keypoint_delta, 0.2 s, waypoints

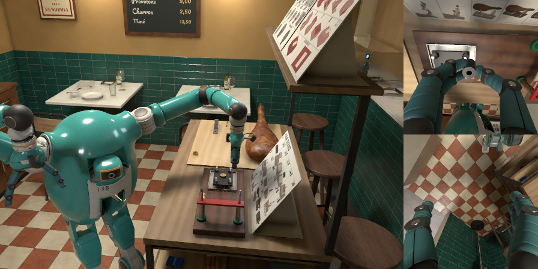R -486 573 816, 0 100 0, 73 0 68, 126, tips 0 -75 146, 12 74 147, -12 74 147. L 153 709 1245, 0 100 -1, -11 -1 -99, 11, tips 0 15 145, 12 -13 146, -12 -14 147. Base. Camera 1767, 1 42 91, 100 -1 0

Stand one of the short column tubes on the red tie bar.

R500500499499501501499501501i500500500m500500500 L491484438501500512499500490t500490496i500507497m500508497 B500500500
